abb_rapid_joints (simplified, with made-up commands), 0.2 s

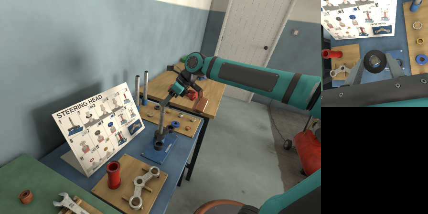R joints -4 -14 109 20 63 149, 591 101 266, 37 33 -87, 51 -85 -10, 52. Camera 124 575 642, 61 -59 -52, -64 -76 11
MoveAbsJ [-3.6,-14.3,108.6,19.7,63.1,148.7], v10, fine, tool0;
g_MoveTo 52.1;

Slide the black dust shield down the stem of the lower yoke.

MoveAbsJ [-3.7,-14.3,111.1,20.2,60.6,147.8], v100, fine, tool0;
g_MoveTo 42.4;
